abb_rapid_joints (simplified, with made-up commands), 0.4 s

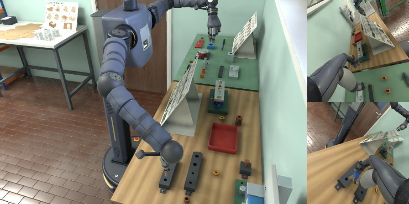R joints 79 73 -109 54 135 -91 -138, 383 -560 909, 0 3 -100, -32 95 3, 12, tips 14 33 124, 24 59 126, 6 61 125, -10 43 56, -22 42 51. L joints 102 90 -98 103 123 -75 -60, 418 399 1094, 0 0 -100, -33 94 0, 57, tips 15 -11 124, 24 -82 125, 6 -83 126, -10 -40 66, -21 -40 59. Torso joints 760. Base. Camera 568 -1202 1672, -27 78 -56, 95 31 -4
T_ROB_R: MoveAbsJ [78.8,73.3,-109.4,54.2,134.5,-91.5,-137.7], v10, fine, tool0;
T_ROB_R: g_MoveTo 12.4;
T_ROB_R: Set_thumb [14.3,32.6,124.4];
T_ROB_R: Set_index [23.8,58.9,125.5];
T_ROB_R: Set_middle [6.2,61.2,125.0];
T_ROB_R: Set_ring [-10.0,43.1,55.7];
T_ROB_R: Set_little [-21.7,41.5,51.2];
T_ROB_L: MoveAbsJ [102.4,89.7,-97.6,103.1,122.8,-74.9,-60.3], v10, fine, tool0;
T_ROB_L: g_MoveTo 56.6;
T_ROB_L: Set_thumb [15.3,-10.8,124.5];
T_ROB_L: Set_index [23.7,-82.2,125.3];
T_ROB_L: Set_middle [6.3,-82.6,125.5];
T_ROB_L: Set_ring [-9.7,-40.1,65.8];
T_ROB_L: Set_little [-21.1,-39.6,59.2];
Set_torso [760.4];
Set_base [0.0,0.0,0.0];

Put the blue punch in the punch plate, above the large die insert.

T_ROB_R: MoveAbsJ [78.8,73.2,-109.4,54.4,134.4,-91.4,-137.5], v300, fine, tool0;
T_ROB_R: g_MoveTo 0.0;
T_ROB_R: Set_thumb [15.5,43.3,121.5];
T_ROB_R: Set_index [22.7,53.7,123.8];
T_ROB_R: Set_middle [6.0,57.4,124.0];
T_ROB_R: Set_ring [-10.1,43.4,55.5];
T_ROB_R: Set_little [-21.1,40.8,51.5];
T_ROB_L: MoveAbsJ [102.4,89.9,-97.5,103.0,122.9,-75.0,-60.5], v200, fine, tool0;
T_ROB_L: g_MoveTo 56.4;
T_ROB_L: Set_thumb [15.3,-11.1,124.5];
T_ROB_L: Set_index [23.7,-82.4,125.3];
T_ROB_L: Set_middle [6.2,-82.9,125.5];
T_ROB_L: Set_ring [-9.8,-40.2,65.4];
T_ROB_L: Set_little [-20.9,-39.6,59.3];
Set_base [0.0,0.0,7.2];
